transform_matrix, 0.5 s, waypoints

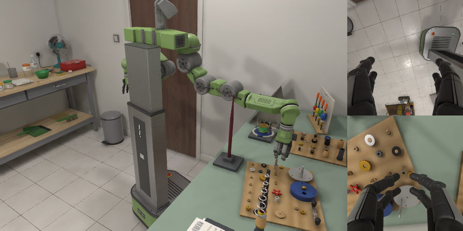R 159 -795 97, 0 0 -100, 99 17 0, 20, tips 19 -18 147, 18 18 147, -18 18 147, -18 -18 147. L 36 471 124, 0 0 -100, 0 -100 0, 126, tips 18 74 147, 18 -74 147, -18 -74 147, -18 74 147. Base. Camera -929 -1304 820, 57 71 -41, 77 -63 -3
right matrix: -0.172 0.985 0.001 0.159 0.985 0.172 0.001 -0.795 0.001 0.002 -1.000 0.097; gripper: 0.020; thumb: 0.019 -0.018 0.147; index: 0.018 0.018 0.147; middle: -0.018 0.018 0.147; ring: -0.018 -0.018 0.147
left matrix: 1.000 0.000 -0.001 0.036 0.000 -1.000 0.000 0.471 -0.001 0.000 -1.000 0.124; gripper: 0.126; thumb: 0.018 0.074 0.147; index: 0.018 -0.074 0.147; middle: -0.018 -0.074 0.147; ring: -0.018 0.074 0.147
base: 0.000 0.000 0.000

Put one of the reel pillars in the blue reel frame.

right matrix: -0.173 0.985 0.001 0.155 0.985 0.173 0.001 -0.794 0.000 0.001 -1.000 0.070
left matrix: 1.000 0.000 -0.001 0.036 0.000 -1.000 0.000 0.472 -0.001 0.000 -1.000 0.124
